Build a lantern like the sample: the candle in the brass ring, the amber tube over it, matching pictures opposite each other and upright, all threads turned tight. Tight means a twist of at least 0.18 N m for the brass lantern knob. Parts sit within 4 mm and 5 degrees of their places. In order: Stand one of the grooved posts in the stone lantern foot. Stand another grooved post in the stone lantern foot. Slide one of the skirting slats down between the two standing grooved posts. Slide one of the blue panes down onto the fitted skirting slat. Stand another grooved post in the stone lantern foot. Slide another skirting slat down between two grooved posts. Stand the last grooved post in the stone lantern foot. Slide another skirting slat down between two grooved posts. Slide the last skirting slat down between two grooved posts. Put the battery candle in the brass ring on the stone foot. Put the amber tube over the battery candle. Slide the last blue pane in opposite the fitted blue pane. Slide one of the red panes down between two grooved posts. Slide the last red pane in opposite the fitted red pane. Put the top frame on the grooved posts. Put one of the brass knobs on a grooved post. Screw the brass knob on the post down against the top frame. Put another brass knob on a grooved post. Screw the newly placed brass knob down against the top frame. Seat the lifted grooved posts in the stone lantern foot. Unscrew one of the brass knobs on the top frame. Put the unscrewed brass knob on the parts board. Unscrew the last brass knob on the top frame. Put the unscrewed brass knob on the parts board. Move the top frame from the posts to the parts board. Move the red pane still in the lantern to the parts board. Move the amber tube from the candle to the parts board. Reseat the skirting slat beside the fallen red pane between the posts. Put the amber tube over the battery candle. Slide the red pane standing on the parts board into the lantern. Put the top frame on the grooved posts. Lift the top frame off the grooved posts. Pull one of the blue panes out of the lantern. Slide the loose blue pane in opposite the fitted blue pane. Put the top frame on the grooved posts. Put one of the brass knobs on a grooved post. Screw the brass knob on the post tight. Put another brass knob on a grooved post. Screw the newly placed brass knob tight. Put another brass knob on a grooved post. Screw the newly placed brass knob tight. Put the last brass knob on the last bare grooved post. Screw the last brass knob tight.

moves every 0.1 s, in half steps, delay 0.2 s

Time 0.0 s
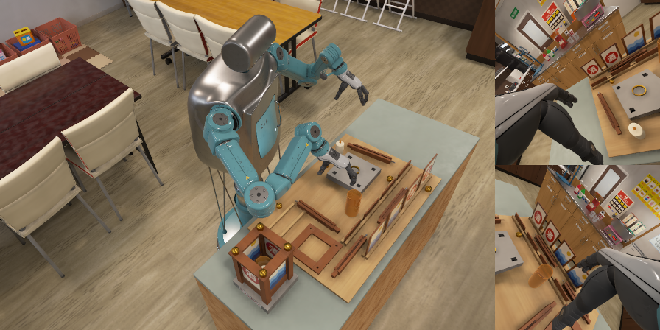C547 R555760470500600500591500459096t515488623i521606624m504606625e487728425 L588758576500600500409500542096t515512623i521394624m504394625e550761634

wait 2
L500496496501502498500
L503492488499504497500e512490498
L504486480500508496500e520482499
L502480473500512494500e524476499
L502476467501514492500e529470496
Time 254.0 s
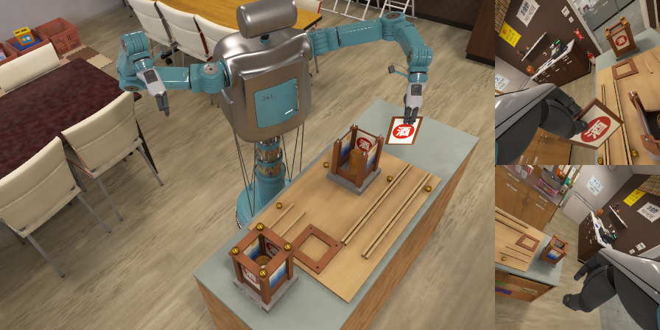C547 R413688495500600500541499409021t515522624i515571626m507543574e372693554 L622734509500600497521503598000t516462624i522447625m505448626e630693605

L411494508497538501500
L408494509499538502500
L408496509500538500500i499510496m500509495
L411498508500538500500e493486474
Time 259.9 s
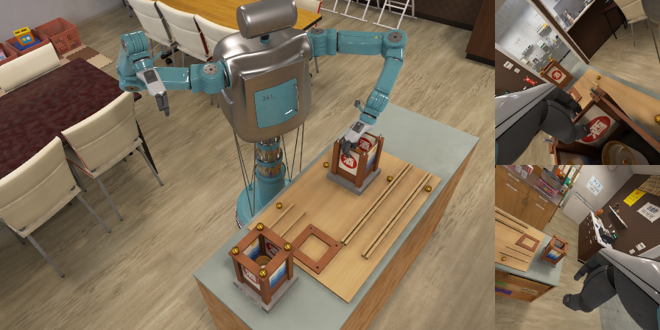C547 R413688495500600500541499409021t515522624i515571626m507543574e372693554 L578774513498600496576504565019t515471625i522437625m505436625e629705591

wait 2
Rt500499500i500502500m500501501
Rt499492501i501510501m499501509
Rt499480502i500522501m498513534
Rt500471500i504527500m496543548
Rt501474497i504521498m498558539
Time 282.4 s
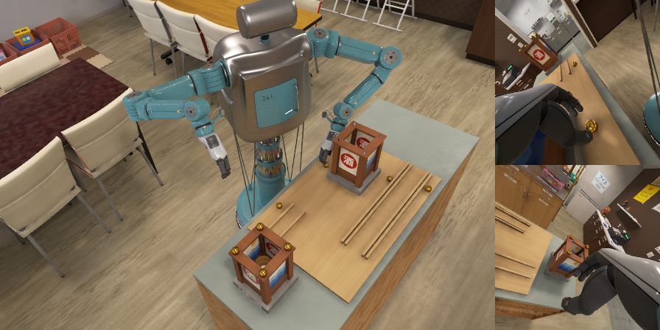C547 R455738470500600500541500409046t515516624i521577625m505577625e380705525 L561810542500600500555500583040t515480624i524425625m507425625e628725596

hold
L500498500
hold
hold
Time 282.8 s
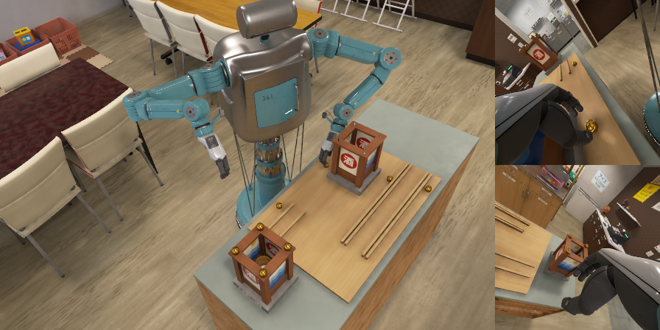C547 R454738470500600500541500409046t515516624i521577625m505577625e380705525 L561811542500600500555500583040t515480624i524425625m507425625e628726596

hold
L501520498500502500500
L501538498
L499546497
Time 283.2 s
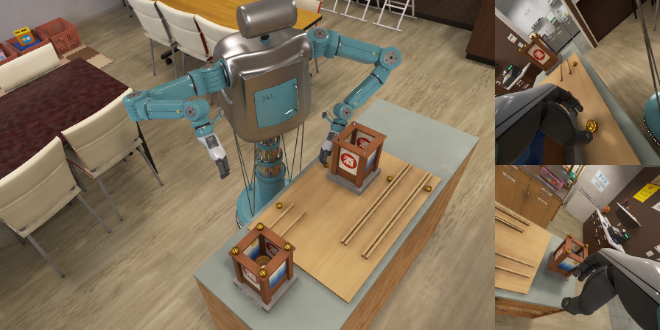C547 R454738470500600500541500409046t515516624i521577625m505577625e380705525 L561811542500600500555500583040t515480624i524425625m507425625e628725596

L498544499
L500528500
hold
hold
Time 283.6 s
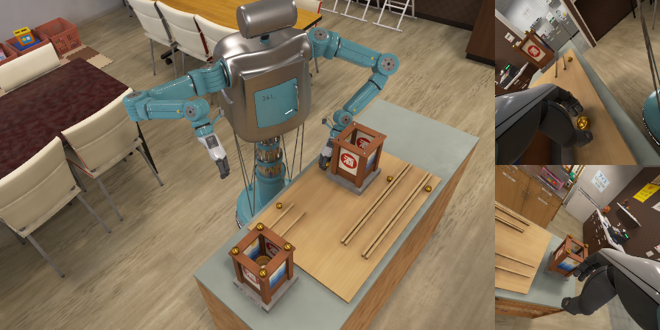C547 R454738470500600500541500409046t515516624i521577625m505577625e380705525 L561820542500600500556500583040t515480624i524425625m507425625e626731595

Lt500497500i500502500m500502500
Lt500495500i500505500m500505500
hold
Lt500495500i500505500m500505500
Lt499495500i500505500m500505500
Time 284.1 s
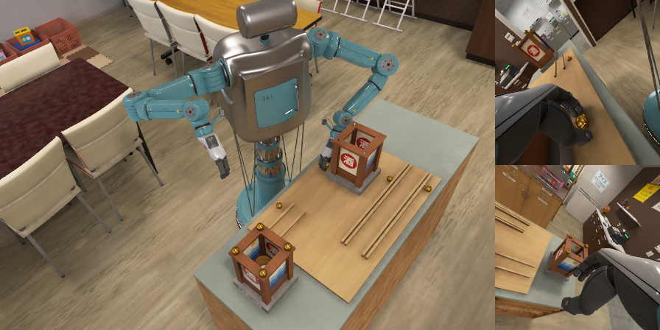C547 R454738470500600500541500409046t515516624i521577625m505577625e380705525 L561820542500600500556500583038t516479625i524427625m507427625e625732595

Lt499494500m500505500
Lt499494499i500505500m500505500
Lt500493499i500505500m500505500
Lt500493499i500505500m500505500
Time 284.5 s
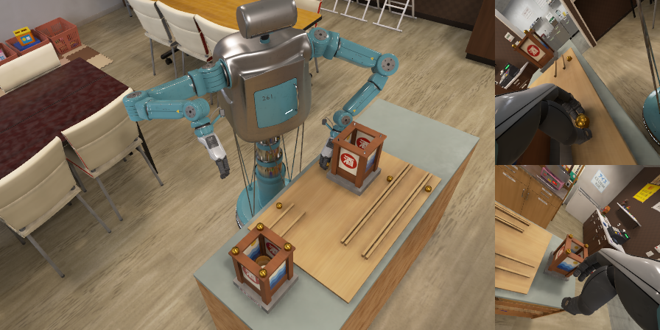C547 R454738470500600500541500409046t515516624i521577625m505577625e380705525 L561820542500600500556499583027t515476625i524434625m506434625e626732595

Lt500495500i500505500m500505500
Lt500499500i500501500m500501500
Lt501492498i499504499m500503498
Lt501484495i499507497m499507496
